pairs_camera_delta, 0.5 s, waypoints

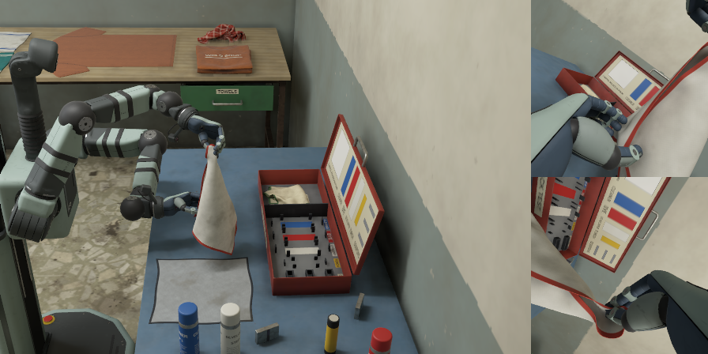R -133 -63 1654, 22 80 -56, 97 -10 23, 0, tips 12 37 104, 19 42 105, 4 38 105, -10 38 102. L -175 85 1758, 86 28 -43, -51 43 -75, 33, tips 13 -17 104, 18 -62 105, 4 -62 105, -10 -62 102. Base. Camera 1132, 3 -86 -52

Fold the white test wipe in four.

R: position x=+0 y=+0 z=+0 thumb thumb_x=+4 thumb_y=+22 thumb_z=-11 index index_x=-3 index_y=-16 index_z=-8 middle middle_x=+0 middle_y=-7 middle_z=-4 ring ring_x=+0 ring_y=+1 ring_z=+0 | L: grip=-15 thumb thumb_x=+0 thumb_y=-7 thumb_z=+0 index index_x=+0 index_y=+9 index_z=+0 middle middle_x=+0 middle_y=+9 middle_z=+0 ring ring_x=+0 ring_y=+8 ring_z=+0 | base forward=+0 left=+0 turn_left=+0.0
